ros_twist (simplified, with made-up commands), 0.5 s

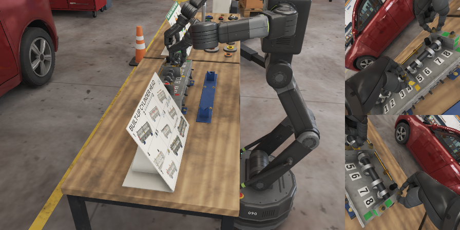R 530 -142 186, 0 -1 -100, 87 49 -1, 7, tips 15 31 124, 15 63 126, 7 44 74, -10 40 66, -22 39 59. L 463 53 188, 0 -1 -100, -98 19 0, 8, tips 15 -31 125, 16 -64 125, 6 -43 73, -10 -40 65, -22 -39 59. Base. Camera 190 1529 860, 17 -82 -55, -98 -19 -1

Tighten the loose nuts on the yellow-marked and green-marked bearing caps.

right_twist: {linear: {x: 0.002, y: 0.001, z: 0.001}, angular: {x: 0.01, y: 0.00, z: 0.91}}
right_gripper: {position: 0.008}
right_thumb: {thumb_x: -0.001, thumb_y: -0.002, thumb_z: 0.000}
right_index: {index_x: 0.000, index_y: 0.000, index_z: 0.000}
right_middle: {middle_x: 0.000, middle_y: 0.000, middle_z: 0.000}
right_ring: {ring_x: 0.000, ring_y: 0.000, ring_z: 0.000}
right_little: {little_x: 0.000, little_y: 0.000, little_z: 0.000}
left_twist: {linear: {x: 0.000, y: 0.001, z: -0.001}, angular: {x: 0.01, y: 0.01, z: 0.91}}
left_gripper: {position: 0.008}
left_thumb: {thumb_x: 0.000, thumb_y: 0.000, thumb_z: 0.000}
left_index: {index_x: 0.000, index_y: 0.000, index_z: 0.000}
left_middle: {middle_x: 0.000, middle_y: 0.000, middle_z: 0.002}
left_ring: {ring_x: 0.000, ring_y: 0.000, ring_z: 0.000}
left_little: {little_x: 0.001, little_y: 0.000, little_z: 0.002}
cmd_vel: {linear: {x: 0.000, y: 0.000}, angular: {z: 0.000}}
